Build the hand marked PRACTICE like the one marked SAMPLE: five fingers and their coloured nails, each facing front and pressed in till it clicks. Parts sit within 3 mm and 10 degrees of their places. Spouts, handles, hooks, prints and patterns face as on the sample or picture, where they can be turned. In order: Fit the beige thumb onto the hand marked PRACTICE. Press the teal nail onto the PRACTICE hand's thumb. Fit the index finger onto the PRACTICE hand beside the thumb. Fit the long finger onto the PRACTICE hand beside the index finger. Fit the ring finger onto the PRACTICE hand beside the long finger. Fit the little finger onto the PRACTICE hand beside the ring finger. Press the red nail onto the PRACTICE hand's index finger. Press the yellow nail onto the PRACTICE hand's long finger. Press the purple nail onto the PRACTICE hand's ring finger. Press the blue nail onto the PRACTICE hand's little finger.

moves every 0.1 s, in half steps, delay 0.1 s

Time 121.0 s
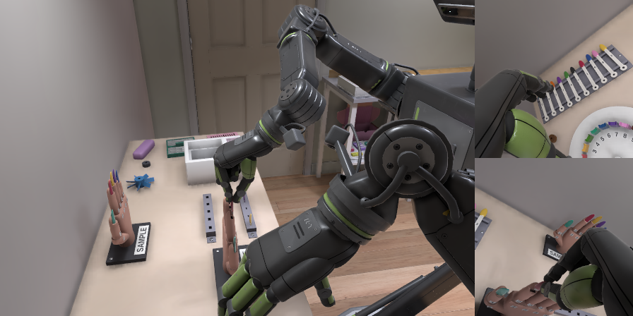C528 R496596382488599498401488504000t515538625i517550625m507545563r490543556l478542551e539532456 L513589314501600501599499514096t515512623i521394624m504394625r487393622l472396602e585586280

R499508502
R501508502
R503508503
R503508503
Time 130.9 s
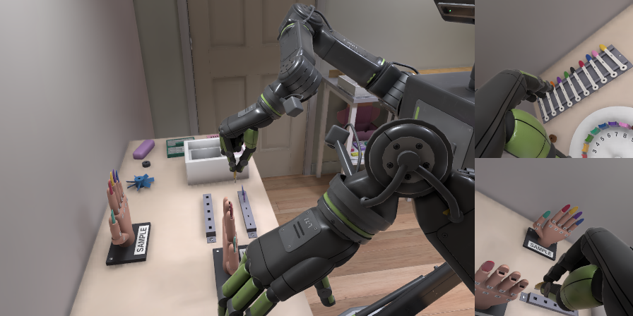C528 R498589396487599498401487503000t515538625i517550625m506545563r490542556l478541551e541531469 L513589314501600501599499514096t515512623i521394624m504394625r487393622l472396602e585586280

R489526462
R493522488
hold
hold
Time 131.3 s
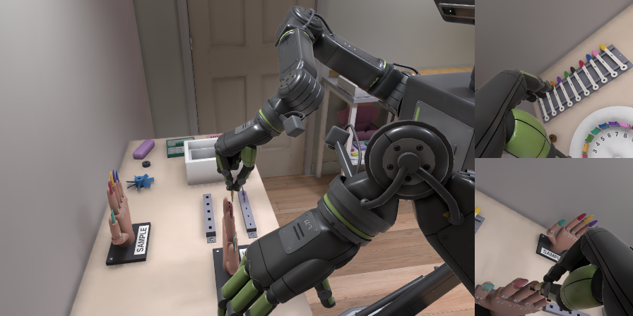C528 R496593388487599498401487503000t515538625i517550625m506545563r490542556l478541551e539533463 L513589314501600501599499514096t515512623i521394624m504394625r487393622l472396602e585586280

hold
hold
R498502501501502498500
R493504502501506496500
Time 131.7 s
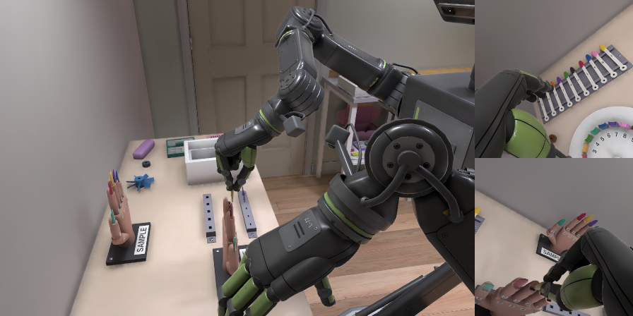C528 R497593388487599498401487503000t515538625i517550625m506545563r490542556l478541551e539533463 L513589314501600501599499514096t515512623i521394624m504394625r487393622l472396602e585586280

R493506502500506494500t503514495i500495498r500501499
R496506501499504496500
R498508501
R501510502500502500500
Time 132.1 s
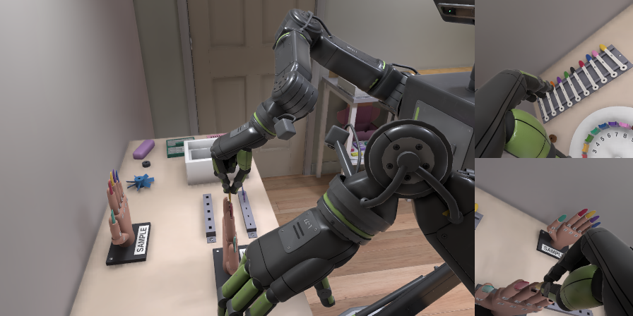C528 R495595388491600499401491506000t516538625i517550625m506545563r490543556l478542551e538534461 L513589314501600501599499514096t515512623i521394624m504394625r487393622l472396602e585586280

R501510502
R501508502
R503508503
R503508503
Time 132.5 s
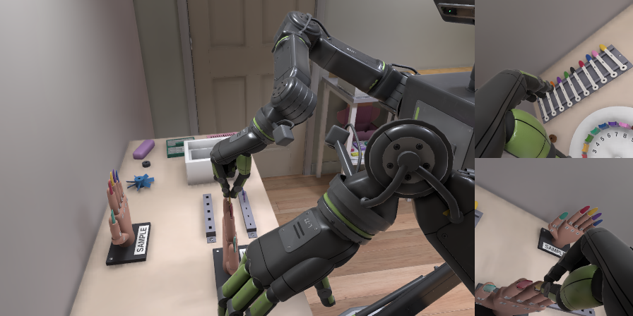C528 R495597388491600499401491507000t516538625i517550625m506545563r490543556l478542551e537535461 L513589314501600501599499514096t515512623i521394624m504394625r487393622l472396602e585586280

hold
R501500502
hold
hold
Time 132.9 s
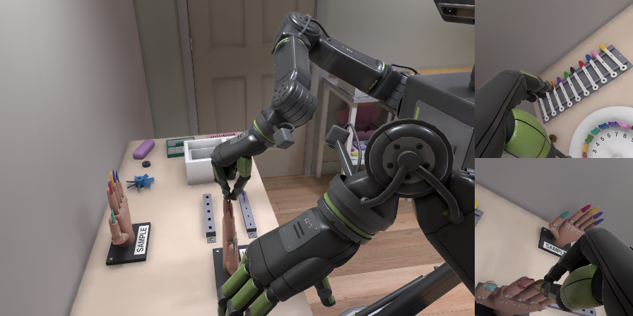C528 R495598388490600499401491507000t516538625i517550625m506545563r490543556l478542551e537535461 L513589314501600501599499514096t515512623i521394624m504394625r487393622l472396602e585586280

R503502503t504520492i502491496m500500501r500500501
R505506503t505531485i504479489m500500502l501500501
R505508503t507542475i507467479m500500501
R505510503i507466477
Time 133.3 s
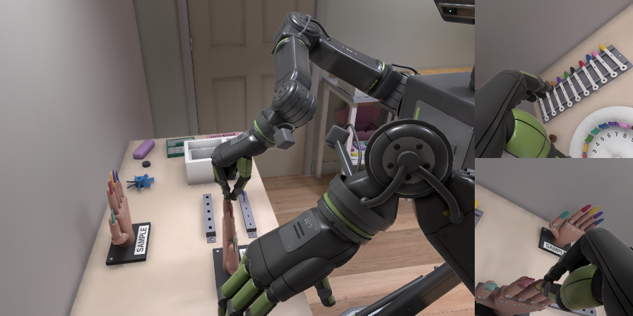C528 R495599388490600498401490507000t516541624i517552626m506545564r490543557l478542551e537536461 L513589314501600501599499514096t515512623i521394624m504394625r487393622l472396602e585586280

R503512503i508462475m500500499l500500499
R503514503r500500499
R503514503i508462476
R505516505
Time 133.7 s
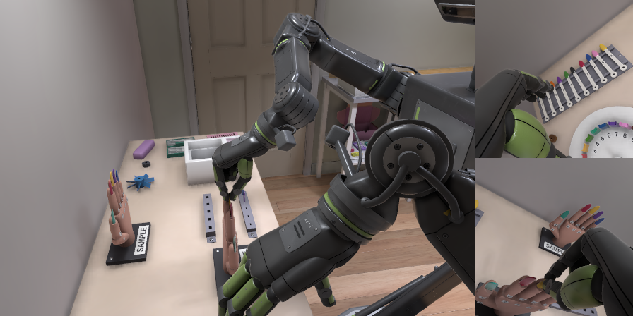C528 R495599388490599498401490507000t515542623i517553626m506545563r490543556l478542551e537536461 L513589314501600501599499514096t515512623i521394624m504394625r487393622l472396602e585586280

R505520505
R503522505
R503524505t506536479i509460474
R505526505
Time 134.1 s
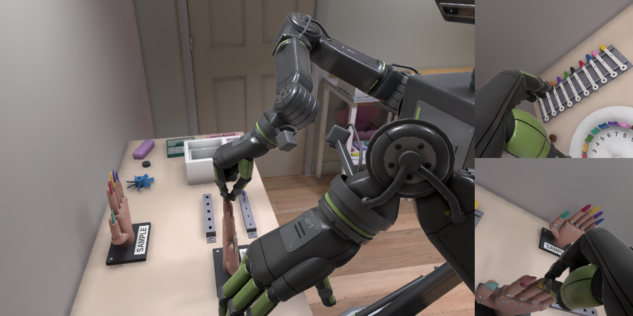C528 R495599388489599498401489507000t515543623i517553626m506545563r490543556l478542551e537536461 L513589314501600501599499514096t515512623i521394624m504394625r487393622l472396602e585586280

hold
R503526505
hold
hold
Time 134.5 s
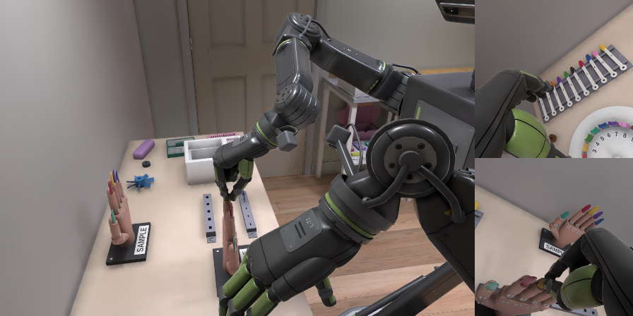C528 R495599388489599498401489507000t514543623i516553626m506545563r490543556l478542551e537536461 L513589314501600501599499514096t515512623i521394624m504394625r487393622l472396602e585586280

R503522505
R503516505
R503510505
R503506505
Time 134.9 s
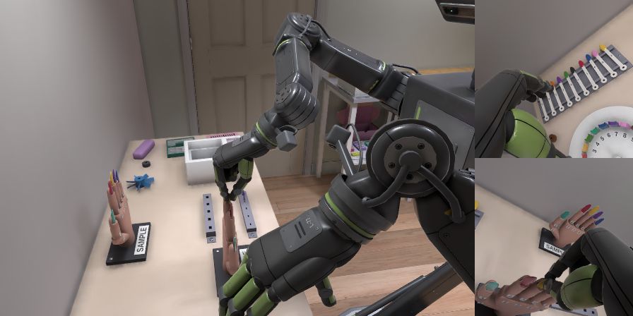C528 R496599388489599498401489507000t514543623i516553626m506545563r490543556l478542551e537536461 L513589314501600501599499514096t515512623i521394624m504394625r487393622l472396602e585586280

R503500505
R503496505
R501496504
hold
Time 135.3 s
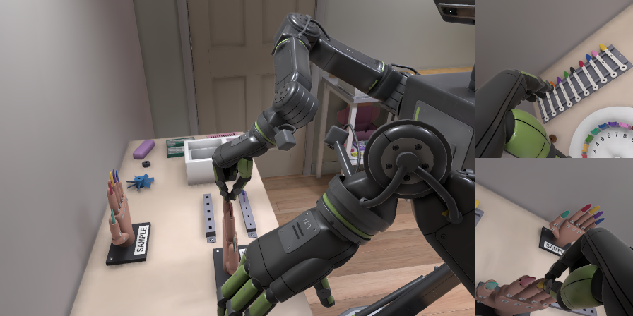C528 R495599388490600499401490507000t515542623i516553626m506545563r490543556l478542551e537536461 L513589313501600501599499514096t515512623i521394624m504394625r487393622l472396602e585586280

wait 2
Rt504529485i506469483
R501498504t501511496i502489496
R499500504t500499500i500501500
R499496504t500497500i499503500
R500476506t500496500i499505500
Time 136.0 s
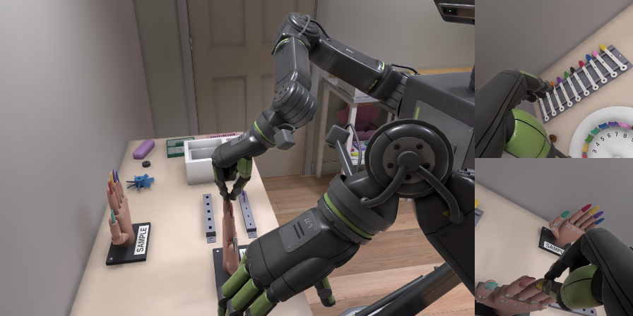C528 R495599388490600499401491507000t515540624i517554626m506545563r490543556l478542551e537536461 L513589314501600501599499514096t515512623i521394624m504394625r487393622l472396602e585586280

R506454516t500492500i499510499m500500502r500500503l500499504
R525456546t500491500m500499507r500499504l500499503
R544476576500498500500t500495500i499505500m500499505r500498507l501498506
R545496595m500497505r500499504l500500503e526488588
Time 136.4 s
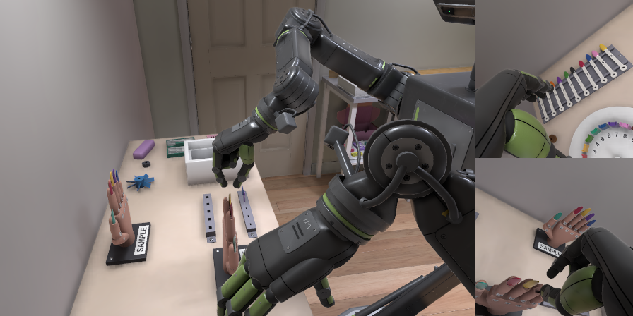C528 R498592395490600499401490507007t515531624i516562625m506544567r490542559l478541554e541532472 L513589313501600501599499514096t515512623i521394624m504394625r487393622l472396602e585586280

R538514597499498502500m500499504r500501504l500500503
R525534594r500500502l500500502
R514552589r500500502
R504560584m500501502
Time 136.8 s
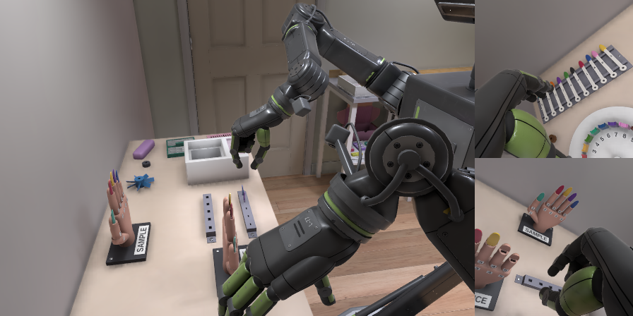C528 R505597415489599498401489506007t515531624i515563626m506542572r490541564l478540558e546535491 L513589314501600501599499514096t515512623i521394624m504394625r487393622l472396602e585586280

R499564582502498501500r500499501l501500501
R499566582m500501502r500499501
R499566581499498502500e531550568
R497566580r500500501l500499501e536554566
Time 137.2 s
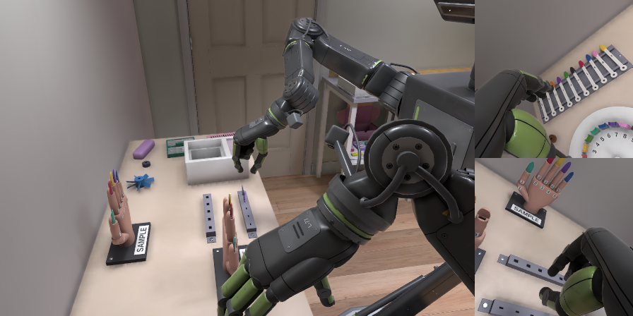C528 R504611433489599499401489505007t515531624i515563626m506543574r490540565l479540559e551546507 L513589314501600501599499514096t515512623i521394624m504394625r487393622l472396602e585586280

R498568578e538570566
R497572572499498502500e540574560
R499574566e540570550
R500568546e525556530
